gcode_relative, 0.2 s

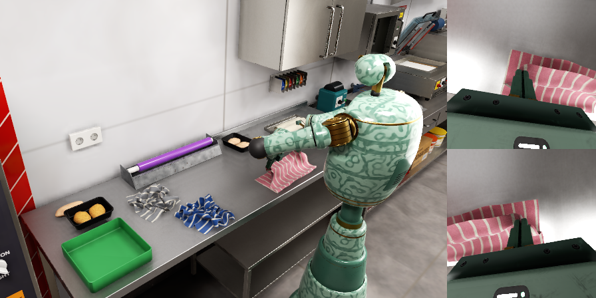R 434 -120 100, 32 0 -95, 5 -100 2, 3. L 423 144 101, 32 0 -95, 5 -100 2, 2. Base. Camera -636 1445 1105, 64 -59 -48, -67 -74 3

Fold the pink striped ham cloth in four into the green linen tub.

T1 G91 G1 X6.2 Y0.3 Z-8.5 A0.0 B-0.4 C0.2 S1.5
T2 G91 G1 X5.2 Y1.2 Z-8.7 A0.0 B-0.7 C0.1 S0.0
